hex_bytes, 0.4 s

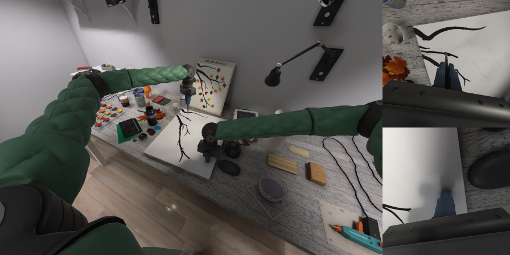R 88 613 429, 0 100 0, 91 0 -41, 0. L -25 490 828, -1 100 0, 70 0 -71, 7. Base. Head 21 41. Camera 1402, 0 66 75, 100 0 0

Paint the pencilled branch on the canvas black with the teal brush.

7FC7FB7FE800800800FEE7E87F9826800800800FFF800800800800800
